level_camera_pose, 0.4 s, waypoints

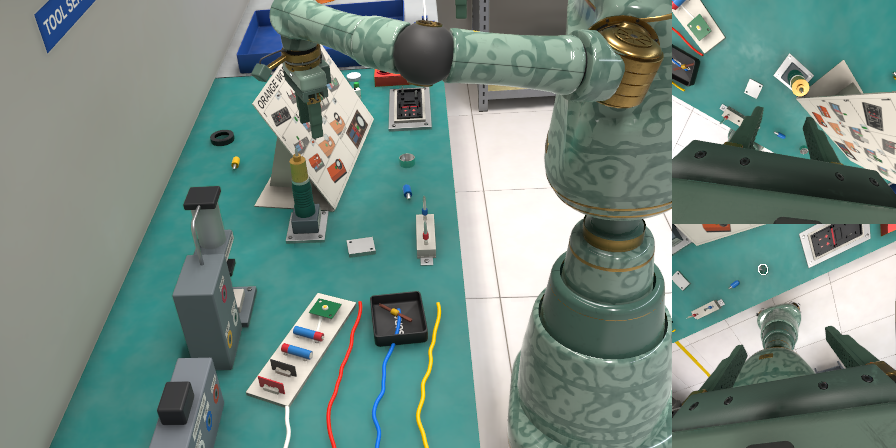R 204 566 1515, 0 100 0, 24 0 97, 110. L -116 680 1269, 0 100 0, -36 0 93, 57. Base. Camera 930, -6 58 81, 99 10 0
R551642629500600500524500597110 L471670567500600500464500593057 B500500500

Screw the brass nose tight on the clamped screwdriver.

done
